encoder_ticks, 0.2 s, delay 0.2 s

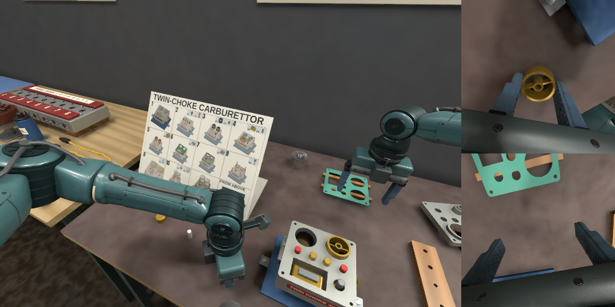R joints 105 57 -118 91 99 -74 55, 490 -347 106, 1 1 -100, -42 -91 -1, 96. L joints 82 17 -105 111 77 -76 19, 334 8 21, 0 0 -100, -98 -22 0, 42. Torso joints 375. Base. Head 0 37. Camera 116 0 517, 80 0 -60, 0 -100 0
3248,2697,701,3081,3172,1204,2676,96,2984,2238,849,3308,2920,1181,2266,42,375,0,0,2048,2047,2469

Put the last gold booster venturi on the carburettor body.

3248,2697,701,3081,3172,1204,2675,96,3023,2213,901,3304,2981,1133,2303,32,375,0,0,2048,2047,2469
